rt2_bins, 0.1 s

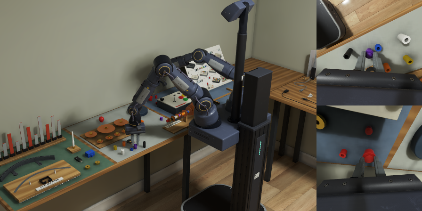R 692 29 54, 27 7 -96, -25 97 0, 23. L 282 514 37, 0 0 -100, 51 86 0, 18. Base. Camera -1454 1953 1372, 66 -61 -44, -68 -73 0

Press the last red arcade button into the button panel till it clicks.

0 117 120 139 128 128 128 212 128 128 128 128 128 128 213 128 128 128
